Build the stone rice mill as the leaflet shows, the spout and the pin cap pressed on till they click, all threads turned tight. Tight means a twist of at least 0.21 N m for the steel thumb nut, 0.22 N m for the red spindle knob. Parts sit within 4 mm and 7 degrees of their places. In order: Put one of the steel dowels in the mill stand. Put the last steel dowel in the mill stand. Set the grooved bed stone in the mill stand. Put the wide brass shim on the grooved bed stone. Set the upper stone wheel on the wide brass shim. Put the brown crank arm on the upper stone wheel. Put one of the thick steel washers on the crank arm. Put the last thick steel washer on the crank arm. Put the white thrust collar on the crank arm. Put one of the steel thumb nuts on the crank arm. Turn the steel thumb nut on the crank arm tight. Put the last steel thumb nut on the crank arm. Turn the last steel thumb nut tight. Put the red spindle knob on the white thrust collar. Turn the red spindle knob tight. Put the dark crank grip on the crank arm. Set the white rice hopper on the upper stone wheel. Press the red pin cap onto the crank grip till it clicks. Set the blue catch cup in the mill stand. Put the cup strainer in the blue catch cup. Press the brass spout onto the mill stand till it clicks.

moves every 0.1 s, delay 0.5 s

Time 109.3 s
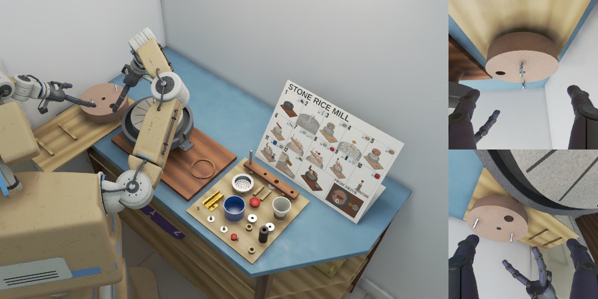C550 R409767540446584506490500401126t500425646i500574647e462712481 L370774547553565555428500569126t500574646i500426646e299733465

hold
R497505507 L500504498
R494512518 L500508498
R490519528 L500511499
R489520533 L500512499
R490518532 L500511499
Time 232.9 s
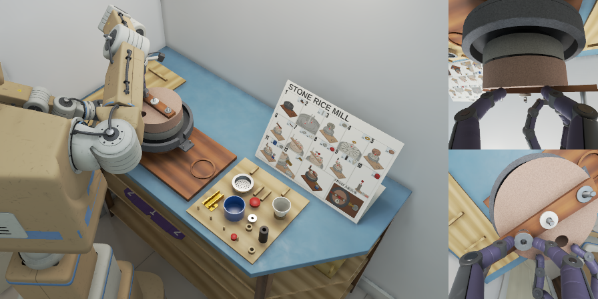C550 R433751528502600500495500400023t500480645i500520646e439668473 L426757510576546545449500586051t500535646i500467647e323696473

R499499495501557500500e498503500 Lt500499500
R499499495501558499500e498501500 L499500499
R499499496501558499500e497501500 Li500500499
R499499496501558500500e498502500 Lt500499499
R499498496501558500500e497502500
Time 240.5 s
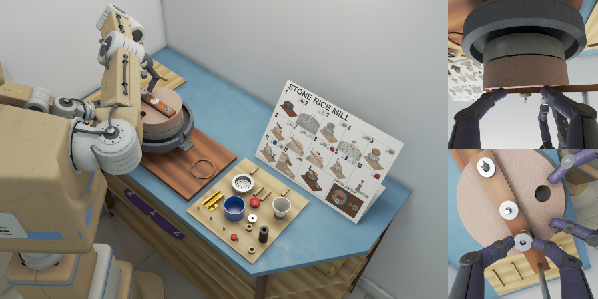C550 R433751528502600500400502495021t500480645i500518645e436672473 L426757510576546545449500586050t500534647i500467646e323696473

R498497497501557500500e497502500 Li500499500
R498497496501557500500t500511496i500484494e498502500
R498497497502557500500t500501500i500500501e499502500
Rt500498500i500502500e501499499
R498498496500491500500t500497500i500504500 Li500499500
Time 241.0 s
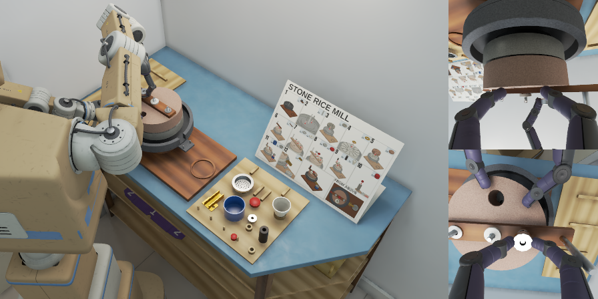C550 R433751528502600500436501577021t500480645i500518645e436672473 L426757510577546545449500586050t500534647i500467647e323696473

R499498496499458500500
R500498497499447500500
R501499496499445500500t500499500i500502500 Lt500501501
R500499497499446500500t500499500i500502500e501497501
R500498497499446500500e497504501
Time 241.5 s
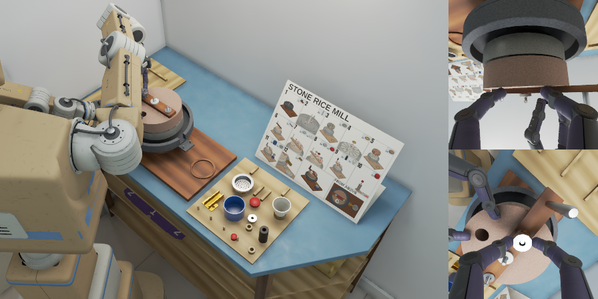C550 R432751528502600500501500600027t500477646i500521646e437670473 L426757510577546545449500586050t500534646i500467647e323696473

R499498497499446500500t500499500i500502500e496507502
R500499497499446500500e497504500
R500499497499446500500e497503500
R500498497499446500500e498502501 Li500500499
R499498497499446500500e497503501
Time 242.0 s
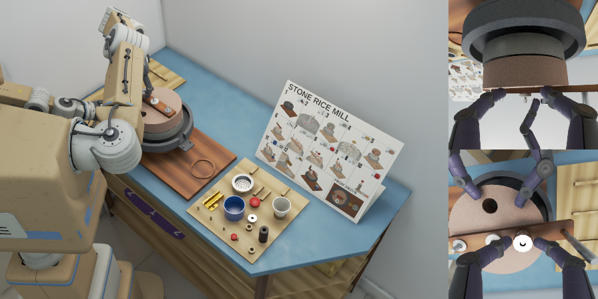C550 R432751528502600499424502565032t500475646i500524646e439666473 L426757510577546545449500586051t500534646i500467647e323696473

R500499498499446500500e497503501
R500499498499446500500e496504500 Li500500501
R499498497499446500500e498502501 Li500500501
R499498497499445501500e498504501
R500499497499446501500e498505501
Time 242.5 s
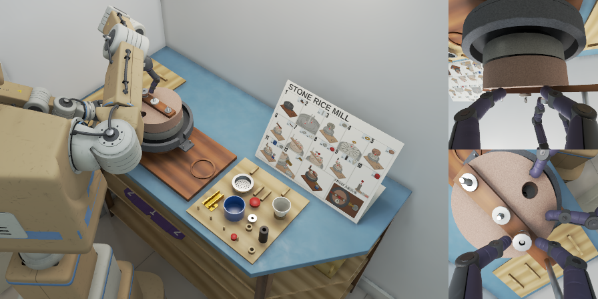C550 R432751528502600500407502462034t500474646i500525646e440666473 L426757510577546545449500586051t500534646i500467646e323696473

R500499497499445500500e497504501 Lt500500499
R500499497500445500500e498502499
R499498497500446500500e498504500
R500498497499446500500 Li500501500
R500499497499445500500e496504499
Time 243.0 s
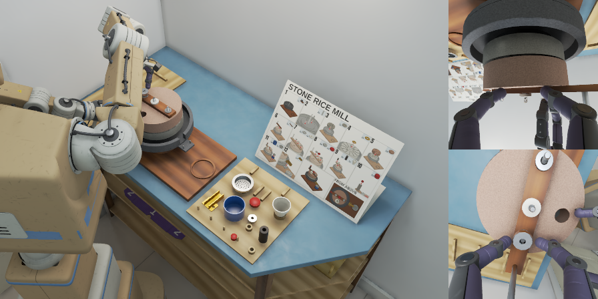C550 R432751528501600499480500402034t500474646i500525646e440666473 L426757510577546545449500586050t500534646i500467647e323696473

R500498498499446500500e495504500 Lt500500501
R499499497499445500500e496505501
R498498497499444500500t500499500e496503501
R499499497499445500500e498502501
R500499497499446500500t500505500i500491500
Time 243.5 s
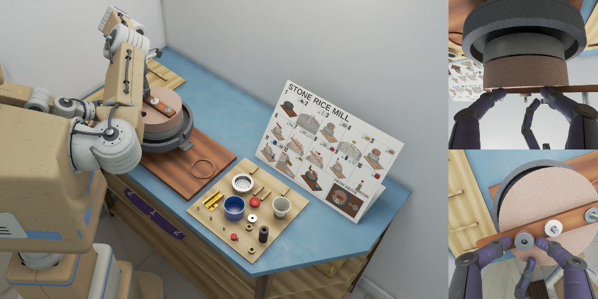C550 R433751528502600500571498430034t500474646i500525646e440666473 L426757510577546545449500586050t500534645i500467647e323696473

R500498497499446500500t500505500
R500498497500458500500t500505500i500496500
R499498498500479501500t500501500
R499499498t500509497i500486495
Rt500517493i500473488
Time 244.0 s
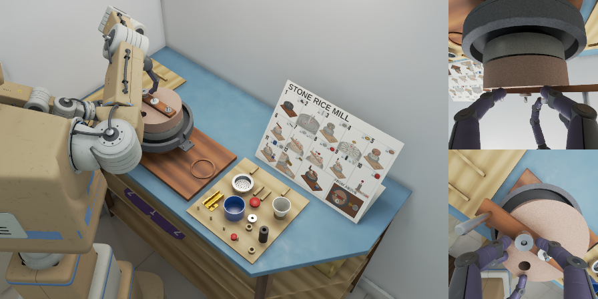C550 R432751528502600499597498522032t500475646i500524646e440665473 L426757510577546545449500586050t500534646i500467647e323696473

Rt500522490i500466483
R499498497501513500500
R499498497501533499500t500516494i500474489 Li500502500
R499498498501549499500t500513496i500480492 Lt500500499
R499498498501553500500t500509497i500485495e488520502
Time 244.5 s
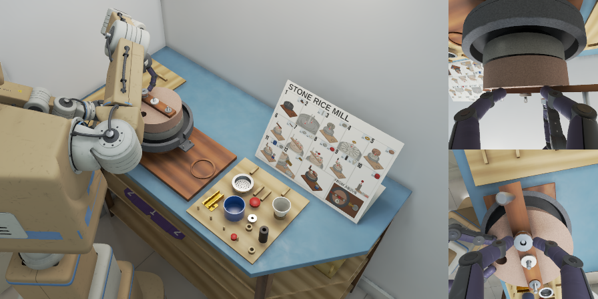C550 R433751528501600500582499558023t500480645i500519646e441663472 L426757510577546545449500586050t500534646i500467647e323696473

R499498497501555500500t500511497i500483494
R499498497501554500500t500513495i500479491
R498499497501555500500t500516494i500475489e490512500 Lt500500501i500501500
R498498497501554499500t500518492i500472487e494504500
R499498497501554499500t500519492i500469485e496502500
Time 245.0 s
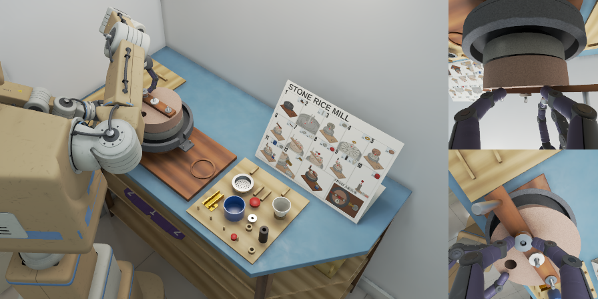C550 R433751528502600500600498500023t500480645i500519646e439667473 L426757510577546545449500586050t500534646i500467647e323696473

R499498497501555500500t500521490i500466482e498502500
R499498497502554500500e500502500
R498498497502555499500e498501500
R498498497501555500500e497502500
R498498497501555500500e497502500
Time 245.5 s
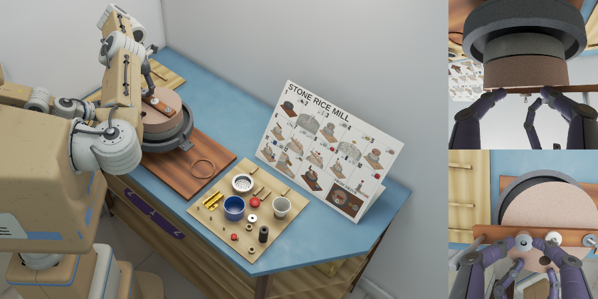C550 R433751528502600499555498416022t500481645i500519646e436671473 L426757510577546545449500586049t500533646i500467647e323696473

R498498497501554500500e499501500
R498498497501554500500e499501500 Li500499500
R499498497502554500500e499503500
R498498497502554499500e497503500
R498498497501554499500e496501500
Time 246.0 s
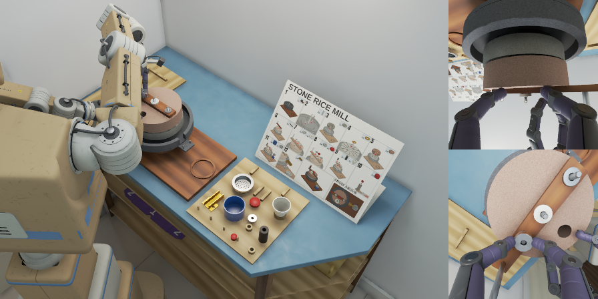C550 R433751528501600499469500405022t500481645i500519646e436672473 L426757510577546545449500586049t500534646i500468647e323696473

R499498498501553500500e498501500
R499498498501553500500t500522490i500468484e499500500
R499498497501554500500e499501500
R499498497502555500500e499503500
R499498497502556500500e498504500
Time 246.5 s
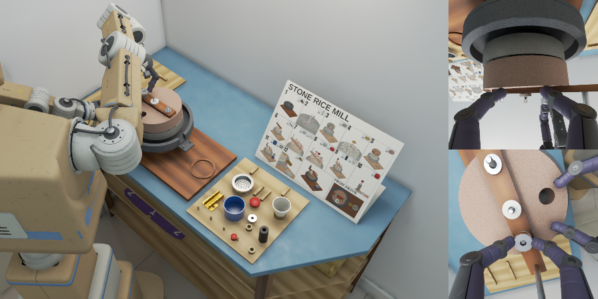C550 R433751528502600499401502484022t500480645i500518646e435672473 L426757510577546545449500586049t500533646i500467646e323696473

R499498497501554500500e498502500 Lt500501499
R499498497501554499500e498500500
R499498497501554499500t500512496i500483494e499499500
R499498497501554500500t500501500i500499500e499501500
Rt500498500i500502500 Li500499501
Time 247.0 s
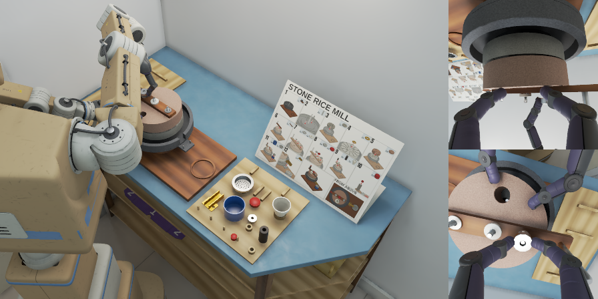C550 R433751528501600500425501567022t500480645i500518646e435672473 L426757510577546545449500586050t500533646i500467646e323696473

R499499497500490500500t500496500i500504500 Lt500500501
R499499497500458500500
R500498496500447500500
R500498496499445500500i500502500e504493500
R500498496499446500500i500502500e499500500
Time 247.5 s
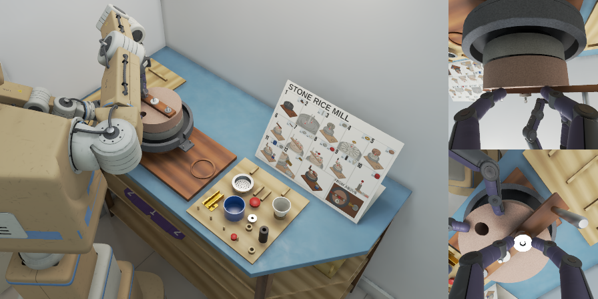C550 R432751528502600499512501599025t500478646i500520646e435672473 L426757510577546545449500586050t500534645i500467646e323696473

R500499497499445500500t500499500i500502500e498502500
R500499497499445500500i500502500e497504500 Li500499500
R500499497499446500500e497504500
R499499497499447500500e497503500
R500498497499446500500e498502501
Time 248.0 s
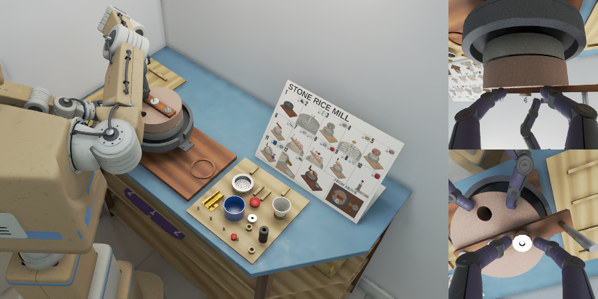C550 R432751528502600500431501572032t500475646i500523646e439667473 L426757510577546545449500586050t500534646i500467647e323696473

R500498497499446500500e496503499
R500498497499446500500e496504500
R499499497499446500500e496504500
R500499497499444500500e497502499
R500499497499446500500e497503500
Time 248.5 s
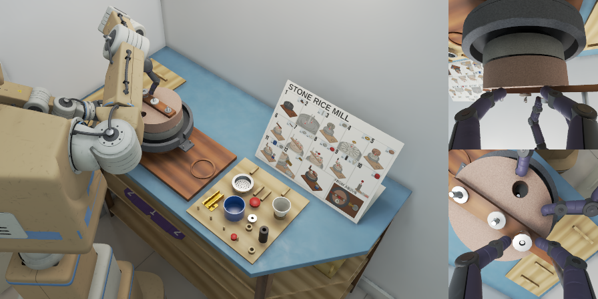C550 R432752528502600500400502492035t500474646i500525646e440666473 L426757510577546545449500586050t500534646i500467647e323696473

R500498498499446500500e496504501 Li500499499
R499498498499446500500e496503501
R499498497499446500500e497501500
R500499497499445500500e497503500
R500499497499446501500e498505501
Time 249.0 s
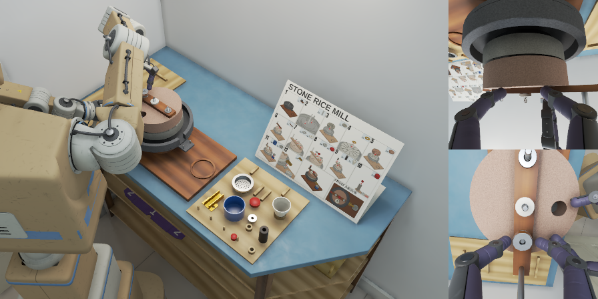C550 R432751528502600499462500408035t500474646i500525646e440666473 L426757510577546545449500586050t500534646i500467647e323696473

R500499497499445501500e499504501 Li500500501
R500498497500446500500e498504499
R499498497500446500500e498503500
R498499497499445500500e497502501
R499499497499445500500e497502500
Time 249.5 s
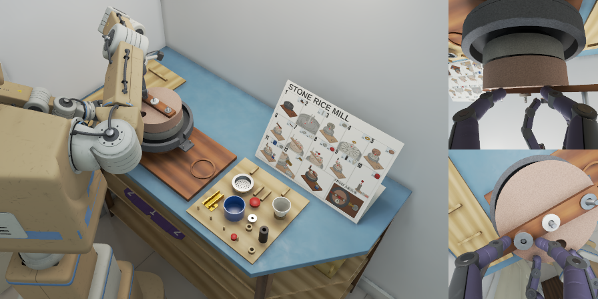C550 R433751528502600499548498412035t500474646i500525646e439667473 L426757510576546545449500586050t500534646i500467646e323696473

R500498498499445500500t500505500i500491500
R500498498499445500500 Li500501500
R500498497499456500500t500505500i500496500
R499499497500479500500t500501500
Rt500509497i500486495
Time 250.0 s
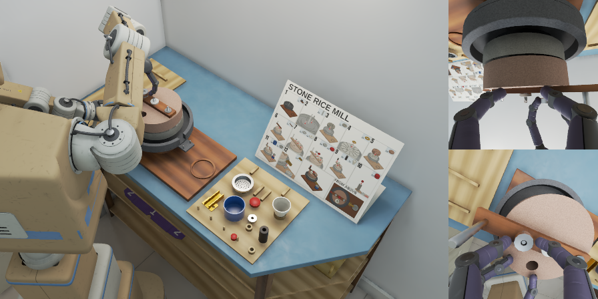C550 R432751528502600500600498491035t500474646i500525646e440666473 L426757510577546545449500586051t500534646i500466647e323696473

Rt500517493i500473488
R500498497500500500500t500523490i500465482
Rt500516494i500474489
Rt500509497i500484494
R499498498501512500500t500508497i500485495
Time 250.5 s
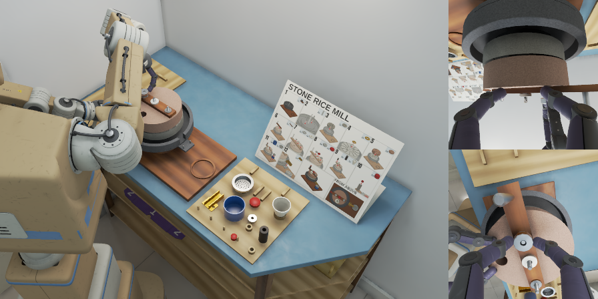C550 R432751528502600500582499557026t500478646i500521647e440663472 L426757510577546545449500586051t500534646i500466647e323696473

R499498498501533500500
R499498497501549500500t500509497 Li500502500
R499498497501553500500e490519503
R499499497501555500500t500510496i500483493
R499499497501554500500t500513495i500479491 Lt500499499i500501500
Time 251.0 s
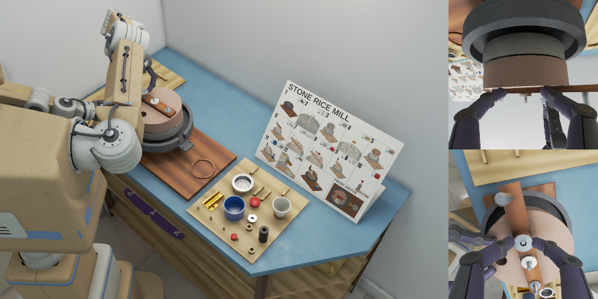C550 R432751528502600500583499556023t500480645i500519646e441663472 L426757510577546545449500586051t500534646i500467647e323696473

R499498497501554499500t500515494i500476490e488511500
R499498497501555499500t500517493i500473488e493505500
R498498497501555500500t500519492i500470486e496503500 Lt500499500
R498498497501555500500t500521491i500467483e496503500
R498498497501554500500e499500500
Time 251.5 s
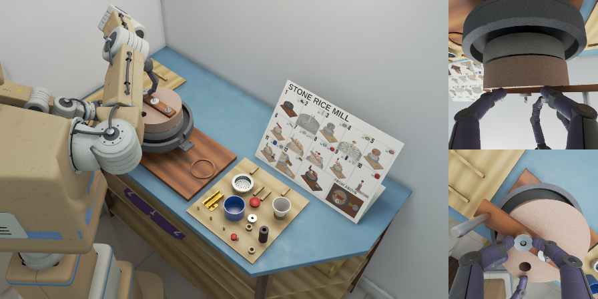C550 R433752528501600500596499471023t500480645i500520646e437671473 L426757510577546545449500586050t500534646i500467647e323696473

R498498497501555499500e498500500
R499498497502554499500e498502500 Lt500500501
R498498497502554500500e499503500
R498498497502554500500e499502500
R498498497501554500500e498501500
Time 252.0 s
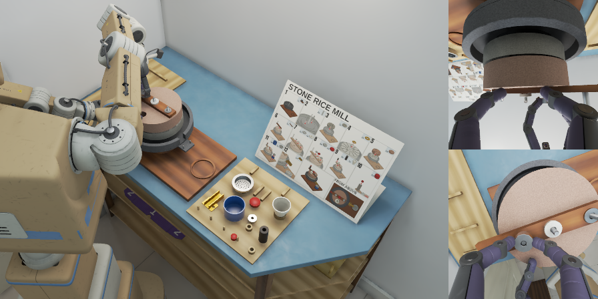C550 R433752528502600499528499404022t500481645i500519646e436672473 L426757510577546545449500586049t500533645i500467647e323696473

R498498497501554500500e498501500
R498498498501555500500e497502500 Lt500501500
R498498498501555500500e497502500
R498498497501554500500e498502500
R499498498502554499500e499501500
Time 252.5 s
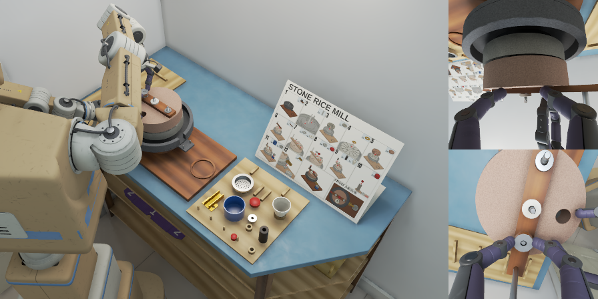C550 R433752528502600500428501431022t500481645i500519646e436672473 L426757510577546545449500586049t500533646i500467647e323696473

R499498498502555499500e500500500 Li500499500
R499498497501555500500e499501500
R499498497501555500500e498502500
R499498497501555500500e497503500
R499498497501554500500e498502500
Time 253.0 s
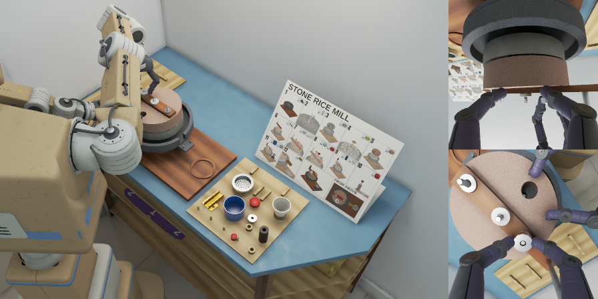C550 R433752528502600499403502522022t500480645i500518646e435672473 L426757510577546545449500586049t500533646i500468646e323696473

R499498497501555500500t500511496i500483494e500500500 Li500499501
R499498497502554499500t500499500i500499500e500500500
R499498497501530499500t500498500i500502500 Lt500501500
R499498496500490500500t500497500i500504500
R499499496499458500500
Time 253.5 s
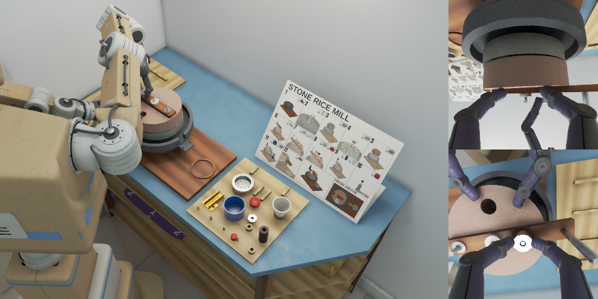C550 R432752528501600499456501590022t500480645i500518646e435672473 L426757510577546545449500586049t500533646i500467646e323696472

R500499497499447500500
R501498497499446500500t500499500i500503500
R501498497499446501500t500499500e503497500 Lt500501500i500499500
R500499497499446501500e498504499
R499499497499446500500e496505500
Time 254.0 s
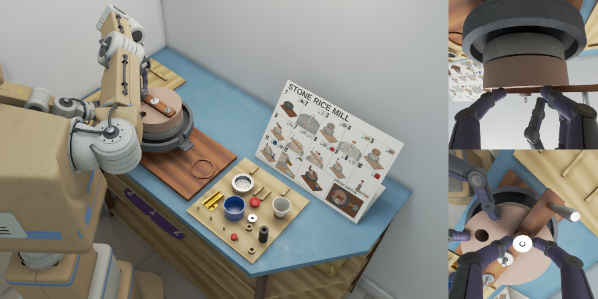C550 R432752528502600500493500600029t500476646i500521646e437670473 L426757510577546545449500586050t500533646i500467647e323696472

R499498497499446500500e497503501 Lt500501500i500499500
R500498497499446500500e498502501
R500498497499445500500t500499500i500501500e497502500
R500499497499445500500e497504501
R499499497499445500500e497504501
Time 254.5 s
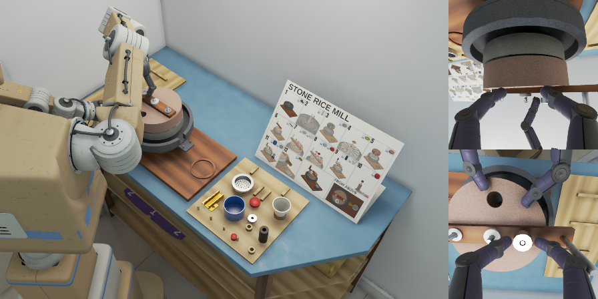C550 R432752528502600499413502549033t500475646i500525646e439667473 L426757510577546545449500586050t500534646i500467647e323696473

R499499497499445500500e498502501
R500498497499446500500e498502501
R500498497499446501500e497505500 Li500499500
R499499497499445501500e497505500
R499499497500445500500e499503500
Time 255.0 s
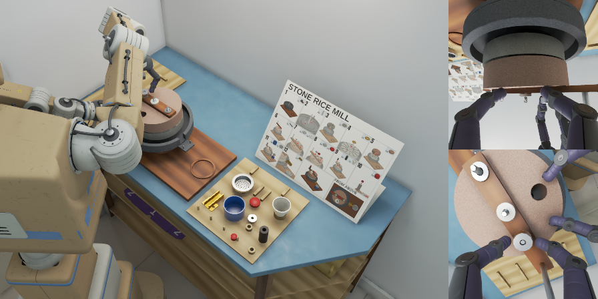C550 R432752528502600499411501454035t500474646i500525646e439667473 L426757510577546545449500586050t500534646i500467647e323696473

R500498497500445500500e498503499
R500498498499446500500e496503501
R500499497499444500500e496503499
R500499497499445500500e496503499 Lt500501501
R500499497499446500500e497504501
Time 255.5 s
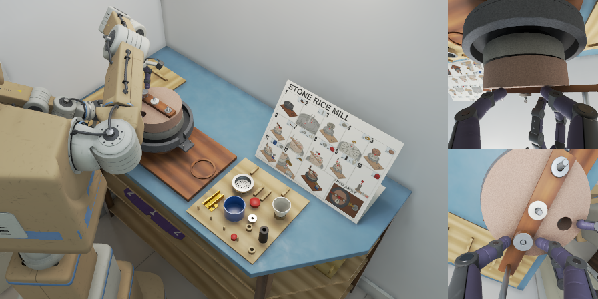C550 R432752528502600500500500400035t500474646i500526646e440667473 L426757510577546545449500586050t500534646i500467647e323696473

R499498497500446500500e498504500
R498498497499446500500 Li500499500
R499498498499446500500e497500500
R499498498499445500500t500510500i500490500
R500499497499445500500t500505499i500492498
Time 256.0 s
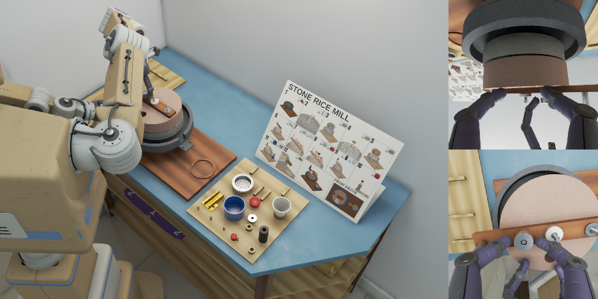C550 R433752528502600499584498445035t500474646i500526646e440667473 L426757510577546545449500586050t500534646i500467647e323696473

R500499497499458500500t500503500i500497500
R500498497500480501500t500504499i500494498 Lt500500499
R499498497500494501500t500514495i500481493
Rt500522491i500469486
Rt500523490i500467484
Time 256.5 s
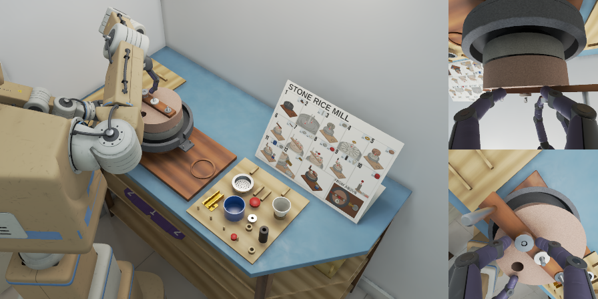C550 R432752528502600500595498531027t500479646i500522646e440664472 L426757510577546545449500586051t500534647i500467647e323696473

R499498498501510499500 Li500501500
R499498498501528499500
R499498498501540500500
R499498498501545500500 Lt500500501
R499499497501545500500e489518500
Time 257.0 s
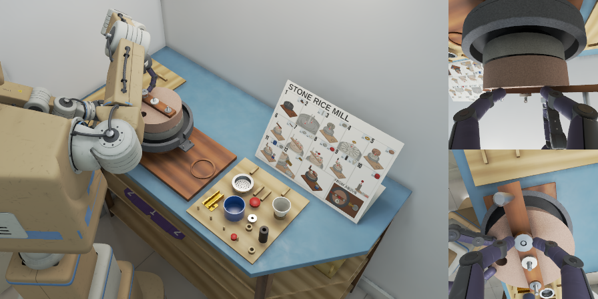C550 R432752528501600499582499557022t500481645i500520646e441663472 L426757510577546545449500586051t500534646i500466646e323696473

R499498497501545500500
R499498497501545500500
R499499497501544499500e489510500
R499498496501544499500e494505500
R499498496501545500500e499502500
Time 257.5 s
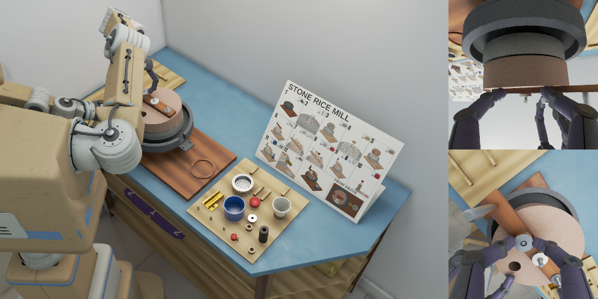C550 R433752528502600500600498494022t500481645i500520646e439668473 L426757510577546545449500586051t500534646i500467646e323696473

R499499497501545500500e499501500
R499498497501544500500e497502500
R499498496501545500500e496504500 Lt500500499
R499499496501545500500e497504500
R498498497501544500500e498502500
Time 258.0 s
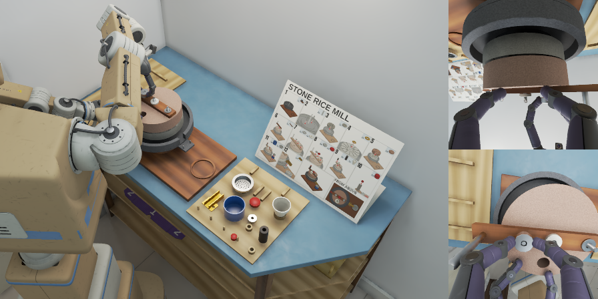C550 R433752528502600500570499428022t500481645i500520646e436672473 L426757510577546545449500586051t500534646i500467646e323696473

R498498497501545500500e499501500 Lt500499500
R499498497501544500500e500500500
R499498497501544500500e499501500
R499499497501544500500e499502500
R498499496501544499500e497502500
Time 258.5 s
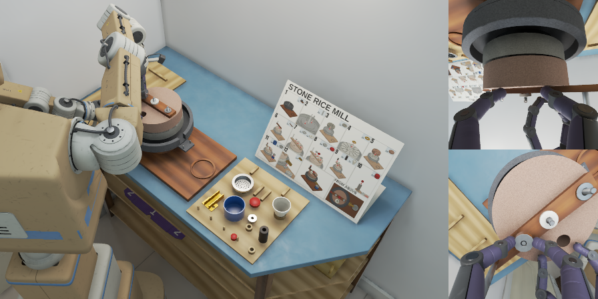C550 R433752528502600500488500401022t500481645i500520646e435672473 L426757510577546545449500586051t500534646i500467646e323696473

R498498496501546499500e496502500 Li500501501
R499498497501545500500e497503500
R499499497501544500500e498502500
R499499497501545500500e498502500
R498498497501545500500e498502500 Lt500499501
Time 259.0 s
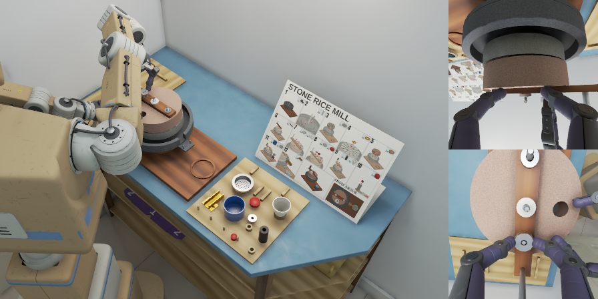C550 R433752528501600500425501434022t500481645i500520646e436672473 L426757510577546545449500586051t500534646i500467646e323696473

R498498497501545500500e499501500 Li500501500
R498499497501546500500e500500500
R499499497501545500500e500501500
R499499497501545500500e499502500 Lt500500499
R498498497501545500500e497503500
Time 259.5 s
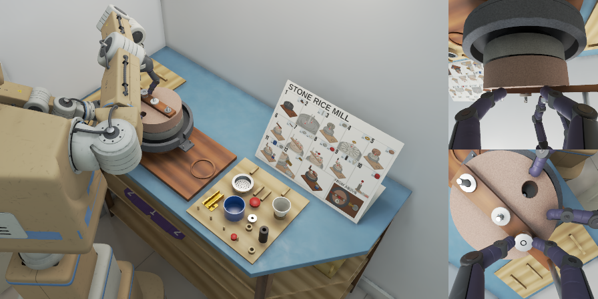C550 R433752528502600500400502509021t500481645i500519646e435673473 L426757510577546545449500586049t500533646i500467647e323696473

R498499497501544500500e497503500 Li500500499
R499499497501545500500e498503500 Lt500501500
R499499497501544500500t500512496i500484494e499502501
R498499497501544500500t500499500i500499500e499502500
R498498497501523500500t500498500i500502500e503497500
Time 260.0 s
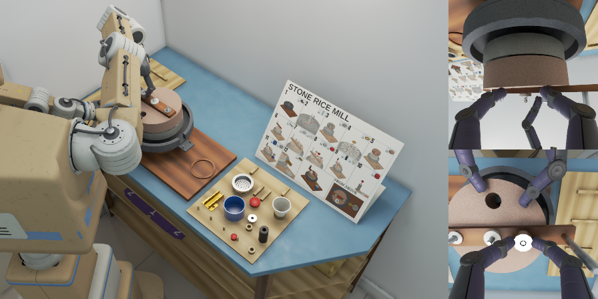C550 R433752528502600499439502579021t500481645i500519645e435672473 L426757510577546545449500586049t500533646i500467647e323696473

R499499497500485500500t500496500i500504500
R500499497500457500500
R500498496499447500500 Li500500501
R500498496499446500500e502496500
R500498497499445500500e498501500 Lt500501501
